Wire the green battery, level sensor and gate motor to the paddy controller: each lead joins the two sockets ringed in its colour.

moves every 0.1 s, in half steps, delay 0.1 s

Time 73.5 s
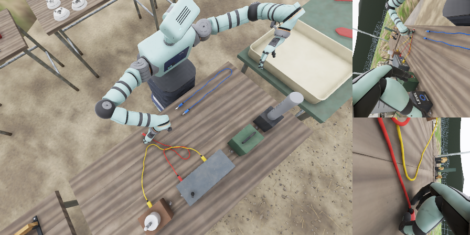C568 R431735313451582529449500414011t514522590i515555591m505537562e403656328 L601672391521594473579500561080t513510603i518411604m503410605e598667475

Ri500496500
Ri500496500m500500501
Rt500502500i500495500
Rt500502500
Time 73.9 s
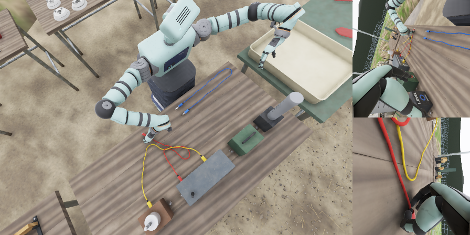C568 R431735313451582529449500414004t515527590i515550591m505537562e403656328 L601672391521594473579500561080t513510603i518411604m503410605e598667475

Rt500502500i500495500
Rt500503500i501495500
Rt500504500i501495500
Rt500500499i500499500
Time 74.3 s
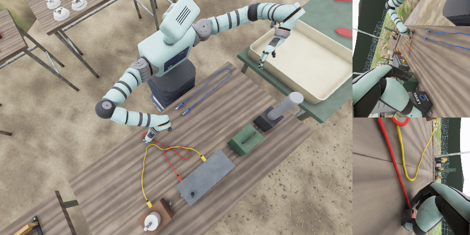C568 R431735313451582529449500414000t515529591i516546592m505537562e403656328 L601672391521594473579500561080t513510603i518411604m503410605e598667475

Rt500503498i500497498m500500499
Rt501506497i501494496m500500497
Rt501507497i501493496
Ri501494497m500500497
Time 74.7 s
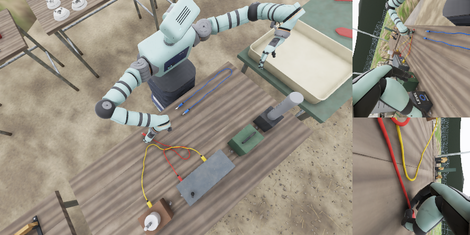C568 R431735313451582529449500414000t515529590i516545592m506537561e403656328 L601672391521594473579500561080t513510603i518411604m503410605e598667475

Rt501504498i501496498m500500497
Rt500503499
Rm500500497
hold
